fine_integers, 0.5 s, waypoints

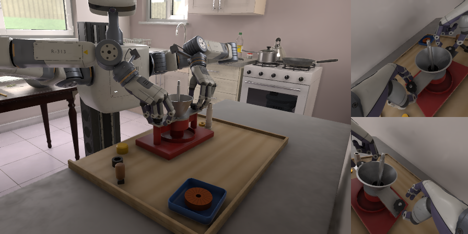R 492 -139 957, -1 22 -97, 91 41 8, 36, tips 15 21 124, 24 72 126, 7 72 125, -10 40 66, -22 39 59. L 456 67 957, -5 -23 -97, -97 23 -1, 36, tips 15 -21 124, 24 -73 126, 6 -72 125, -10 -41 66, -22 -40 59. Base. Camera 1004 -589 1210, -66 67 -34, 70 71 3
49236,-13941,95730,-16107,-25278,-2735,3608,1492,2102,12450,2406,7223,12570,655,7198,12524,-976,4032,6594,-2158,3937,5932,45565,6734,95682,18336,-23101,2330,3614,1505,-2142,12435,2389,-7287,12567,622,-7224,12529,-997,-4051,6588,-2167,-3953,5938,0,0,0

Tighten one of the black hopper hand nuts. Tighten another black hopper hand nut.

47238,-12547,95695,-15679,-24865,-2074,3444,1482,2350,12447,2407,6920,12571,656,6945,12526,-980,4022,6514,-2136,3940,5940,45463,6622,95673,26902,-13522,3247,3447,1509,-2388,12433,2390,-6978,12566,624,-6969,12528,-996,-4005,6535,-2143,-3957,5948,-5,4,1
